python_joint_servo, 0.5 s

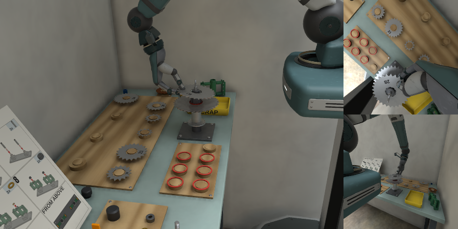R joints 2 39 98 68 -3, 444 0 156, -88 0 -48, 48 3 -88, 0, tips 17 55 118, 24 64 126, 6 64 126. Torso joints 630. Base. Camera 248 951 533, 22 -87 -44, -97 -22 -5
arm.servo_j([0.036, 0.679, 1.708, 1.183, -0.055])
arm.gripper.move(0.000)
arm.move_thumb(0.017, 0.055, 0.118)
arm.move_index(0.024, 0.064, 0.126)
arm.move_middle(0.006, 0.064, 0.126)
torso.move(0.630)
base.move(0.000, 0.000, 0.000)

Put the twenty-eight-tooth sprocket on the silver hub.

arm.servo_j([0.033, 0.692, 1.701, 1.176, -0.054])
arm.move_thumb(0.021, 0.071, 0.107)
arm.move_index(0.022, 0.051, 0.122)
arm.move_middle(0.006, 0.055, 0.123)
